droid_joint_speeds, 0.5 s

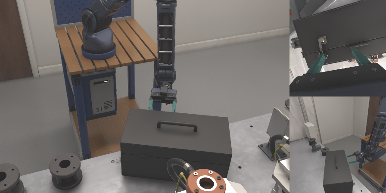R joints -31 44 -8 127 55 -65 -3, 813 30 143, 85 -45 -26, 47 88 1, 86. Camera 1778 -413 982, -76 29 -58, 35 94 1

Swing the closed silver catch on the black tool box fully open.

[0.06, 0.11, -0.02, 0.05, -0.12, -0.08, 0.16, 0.22]
